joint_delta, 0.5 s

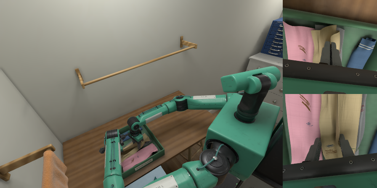R joints 78 -21 -83 53 79 -86 -15, 548 291 833, -5 13 -99, 100 -3 -6, 42. L joints 90 67 -94 102 86 -77 -73, 591 411 866, 14 -4 -99, 94 -30 14, 2. Torso joints 548. Base. Camera 29 605 1730, 61 -52 -60, -71 -69 -13

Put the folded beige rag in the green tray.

R503498496489515451485500 L500500500500500500500501
